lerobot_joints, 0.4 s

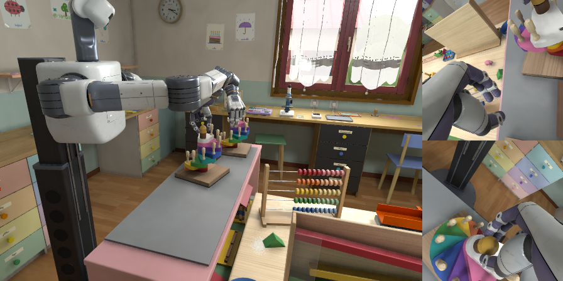R joints 93 -3 -87 71 118 -96 -95, 445 107 1022, 17 -3 -98, -97 16 -18, 25, tips 14 26 125, 24 65 126, 6 65 126, -10 40 64, -21 40 58. L joints 58 48 -39 84 94 -88 -50, 576 274 1000, 0 0 -100, -24 97 0, 22, tips 15 -28 124, 23 -65 125, 6 -65 126, -10 -40 66, -22 -39 60. Torso joints 697. Base. Camera 513 -939 1322, -3 95 -32, 100 3 1
{"right_j1.pos": 92.5, "right_j2.pos": -2.5, "right_j3.pos": -87.2, "right_j4.pos": 71.4, "right_j5.pos": 118.3, "right_j6.pos": -96.2, "right_j7.pos": -94.5, "right_grip.pos": 26, "right_thumb_x.pos": 14.1, "right_thumb_y.pos": 25.7, "right_thumb_z.pos": 124.6, "right_index_x.pos": 24.4, "right_index_y.pos": 65.3, "right_index_z.pos": 126.1, "right_middle_x.pos": 6.5, "right_middle_y.pos": 65.3, "right_middle_z.pos": 125.5, "right_ring_x.pos": -9.6, "right_ring_y.pos": 40.2, "right_ring_z.pos": 64.1, "right_little_x.pos": -21.1, "right_little_y.pos": 39.6, "right_little_z.pos": 57.8, "left_j1.pos": 57.6, "left_j2.pos": 48.1, "left_j3.pos": -38.6, "left_j4.pos": 83.8, "left_j5.pos": 93.9, "left_j6.pos": -88.3, "left_j7.pos": -49.5, "left_grip.pos": 23, "left_thumb_x.pos": 14.7, "left_thumb_y.pos": -28.2, "left_thumb_z.pos": 124.4, "left_index_x.pos": 23.5, "left_index_y.pos": -65.0, "left_index_z.pos": 125.2, "left_middle_x.pos": 6.4, "left_middle_y.pos": -65.2, "left_middle_z.pos": 125.6, "left_ring_x.pos": -10.0, "left_ring_y.pos": -40.1, "left_ring_z.pos": 66.2, "left_little_x.pos": -21.6, "left_little_y.pos": -38.8, "left_little_z.pos": 59.8, "t1.pos": 696.7, "forward.pos": 0.0, "left.pos": 0.0, "turn_left.pos": 0.0}

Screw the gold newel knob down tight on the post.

{"right_j1.pos": 95.5, "right_j2.pos": 7.7, "right_j3.pos": -90.9, "right_j4.pos": 85.8, "right_j5.pos": 114.1, "right_j6.pos": -71.0, "right_j7.pos": -45.5, "right_grip.pos": 10, "right_thumb_x.pos": 16.2, "right_thumb_y.pos": 40.0, "right_thumb_z.pos": 120.9, "right_index_x.pos": 22.8, "right_index_y.pos": 57.1, "right_index_z.pos": 123.9, "right_middle_x.pos": 6.0, "right_middle_y.pos": 59.9, "right_middle_z.pos": 123.6, "right_ring_x.pos": -9.5, "right_ring_y.pos": 40.1, "right_ring_z.pos": 59.8, "right_little_x.pos": -20.2, "right_little_y.pos": 40.1, "right_little_z.pos": 54.9, "left_j1.pos": 57.7, "left_j2.pos": 48.1, "left_j3.pos": -38.6, "left_j4.pos": 83.7, "left_j5.pos": 94.0, "left_j6.pos": -88.4, "left_j7.pos": -49.6, "left_grip.pos": 23, "left_thumb_x.pos": 14.3, "left_thumb_y.pos": -28.1, "left_thumb_z.pos": 124.4, "left_index_x.pos": 23.4, "left_index_y.pos": -65.2, "left_index_z.pos": 125.2, "left_middle_x.pos": 6.4, "left_middle_y.pos": -65.2, "left_middle_z.pos": 125.6, "left_ring_x.pos": -10.1, "left_ring_y.pos": -40.3, "left_ring_z.pos": 65.4, "left_little_x.pos": -21.2, "left_little_y.pos": -39.3, "left_little_z.pos": 59.4, "t1.pos": 696.3, "forward.pos": 0.1, "left.pos": 0.0, "turn_left.pos": 0.0}
